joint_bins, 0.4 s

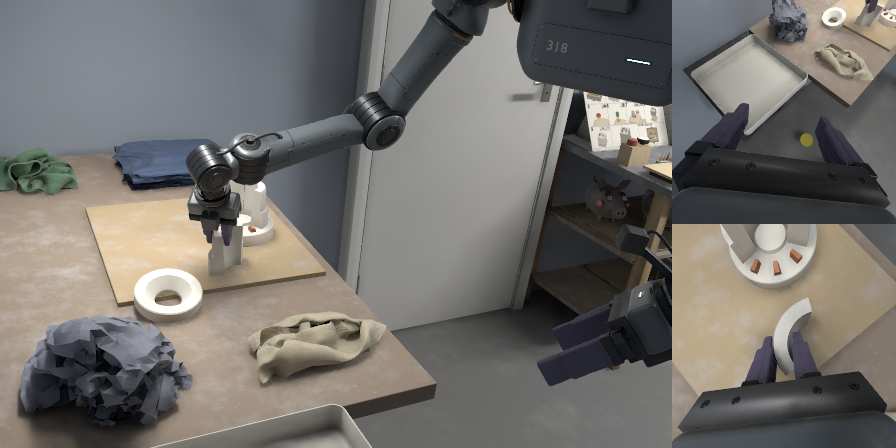R joints 6 25 18 69 -1 -100 -52, 340 -607 90, -39 -23 -89, -48 88 -2, 26. L joints 73 48 -89 84 -40 21 -137, 592 154 298, 19 -71 -67, -98 -13 -14, 94. Torso joints 676. Base. Camera 1292 282 735, -77 -49 -42, -57 82 9

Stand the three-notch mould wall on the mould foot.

123 128 132 142 126 120 124 1 128 128 128 128 128 128 128 255 128 128 128 128
